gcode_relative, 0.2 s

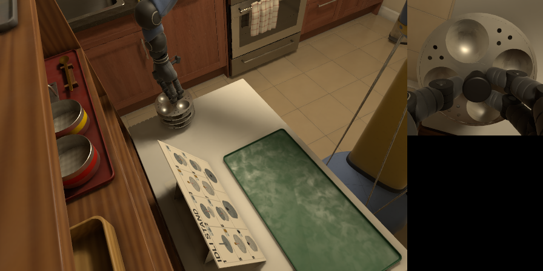R 670 -740 153, 0 0 -100, -3 100 0, 23, tips 0 -24 176, 15 22 178, -15 22 178. Camera 1028 28 912, -33 -52 -79, -76 64 -11

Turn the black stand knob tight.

G91 G1 X-1.1 Y0.2 Z0.1 A0.0 B0.0 C-21.2 S8.1
